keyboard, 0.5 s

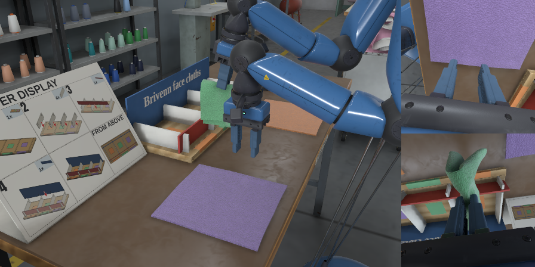R 62 318 975, -18 98 9, -43 0 -90, 10. L 105 410 757, 4 100 7, -86 0 51, 36. Base. Camera 527, 0 44 90, 100 1 0

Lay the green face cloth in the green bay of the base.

R> a104 r5 w46 x4
